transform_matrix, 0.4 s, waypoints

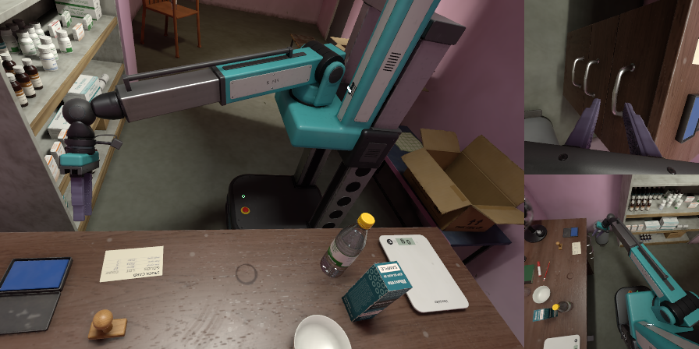R 761 415 129, -1 58 -82, -1 82 58, 40. Camera 471 927 796, -24 -70 -67, -97 15 19
matrix: -1.000 -0.009 -0.005 0.761 -0.010 0.818 0.575 0.415 -0.001 0.575 -0.818 0.129; gripper: 0.040

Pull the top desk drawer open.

matrix: -1.000 -0.009 -0.004 0.759 -0.010 0.819 0.574 0.425 -0.002 0.574 -0.819 0.118; gripper: 0.029
